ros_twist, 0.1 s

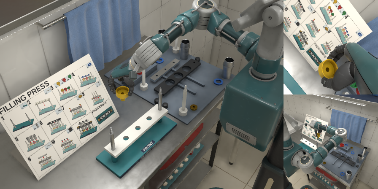R 501 153 182, 0 -1 -100, 95 32 0, 45, tips 15 16 124, 23 76 125, 6 76 125, -10 43 56, -22 42 50. Base. Camera -165 815 1036, 48 -56 -68, -77 -64 -1

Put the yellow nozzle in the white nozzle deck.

twist: {linear: {x: -0.164, y: 0.175, z: -0.051}, angular: {x: 0.00, y: 0.00, z: 0.00}}
gripper: {position: 0.030}
thumb: {thumb_x: 0.000, thumb_y: 0.000, thumb_z: 0.000}
index: {index_x: 0.000, index_y: 0.000, index_z: 0.000}
middle: {middle_x: 0.000, middle_y: 0.000, middle_z: 0.000}
ring: {ring_x: 0.000, ring_y: 0.000, ring_z: 0.000}
little: {little_x: 0.000, little_y: 0.000, little_z: 0.000}
cmd_vel: {linear: {x: 0.000, y: 0.000}, angular: {z: 0.00}}
